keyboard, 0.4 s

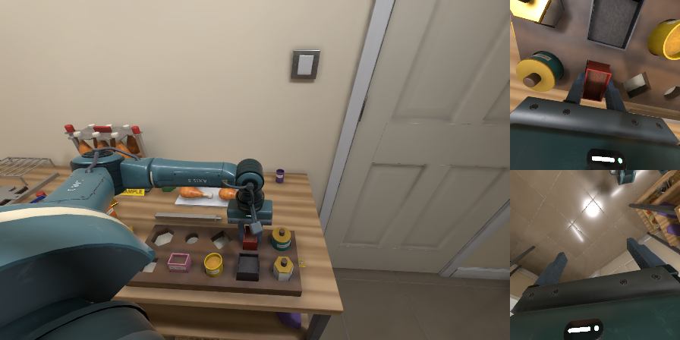R 499 193 -65, 0 100 0, -83 0 56, 110. L -12 474 362, 0 100 -1, -100 0 6, 35. Base. Head 34 34. Camera 523, 0 57 82, 100 0 0

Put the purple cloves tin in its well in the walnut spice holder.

L> z12
